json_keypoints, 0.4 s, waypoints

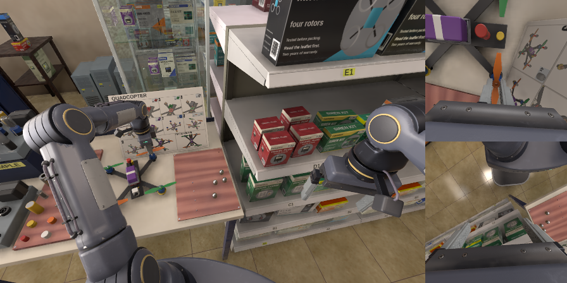R 307 -204 305, 0 0 -100, 0 100 0, 110. L 530 423 71, 0 -1 -100, 81 59 0, 15. Base. Camera 51 19 700, 68 16 -72, 23 -97 0
{"right": {"points": [307.3, -204.3, 424.8, 307.0, -269.3, 304.8, 307.1, -139.3, 304.7]}, "left": {"points": [530.0, 423.5, 191.1, 544.3, 433.0, 71.1, 516.3, 412.4, 71.2]}, "base": [0.0, 0.0, 0.000]}

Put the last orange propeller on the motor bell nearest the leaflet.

{"right": {"points": [307.2, -204.3, 424.8, 307.1, -269.3, 304.8, 307.1, -139.3, 304.8]}, "left": {"points": [530.5, 422.2, 182.0, 538.6, 428.3, 62.0, 522.5, 416.3, 62.0]}}
